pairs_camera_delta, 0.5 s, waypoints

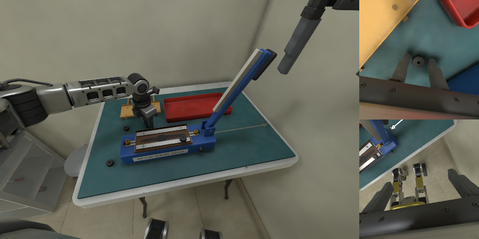R 232 -82 213, 0 68 73, 99 12 -11, 110. L -145 20 619, 0 68 73, 70 52 -48, 37. Base. Head 9 47. Camera 496, 0 -68 -73

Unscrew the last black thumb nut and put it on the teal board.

R: position x=+0 y=+0 z=+0 | L: position x=+20 y=-35 z=-58 rotation rx=+0.1 ry=+17.2 rz=+18.2 | base forward=+0 left=+0 turn_left=+0.0 | head pan=-0.1 tilt=-0.1
